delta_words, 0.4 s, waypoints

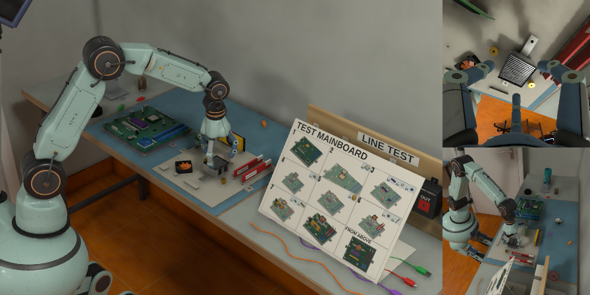R -21 1084 1638, 0 100 0, 69 0 -72, 82, tips 0 -49 146, 42 24 147, -43 25 146. Base. Camera 1148, 0 54 84, 100 0 0

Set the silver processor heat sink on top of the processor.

R down 24 close 1t500500500i500501500m500500500 B500500500
